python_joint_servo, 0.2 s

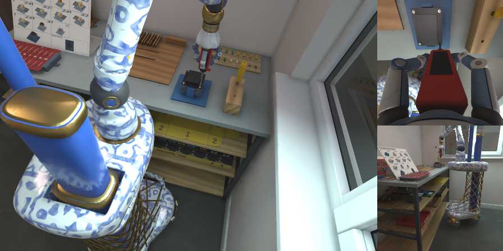R joints 62 15 31 109 -8 57 94, 396 -236 1072, 3 -1 -100, -52 -86 -1, 37, tips 0 -29 146, 26 15 146, -17 11 144. Torso joints 584. Base. Camera -388 -290 1628, 63 6 -78, 22 -97 10
arm.servo_j([1.087, 0.259, 0.544, 1.903, -0.148, 0.993, 1.634])
arm.gripper.move(0.037)
arm.move_thumb(0.000, -0.029, 0.146)
arm.move_index(0.026, 0.015, 0.146)
arm.move_middle(-0.017, 0.011, 0.144)
torso.move(0.584)
base.move(0.000, 0.000, 0.000)

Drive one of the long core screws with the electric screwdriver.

arm.servo_j([1.086, 0.266, 0.542, 1.906, -0.151, 0.987, 1.636])
arm.gripper.move(0.022)
arm.move_thumb(0.000, -0.003, 0.133)
arm.move_index(-0.003, -0.010, 0.125)
arm.move_middle(-0.001, 0.001, 0.136)
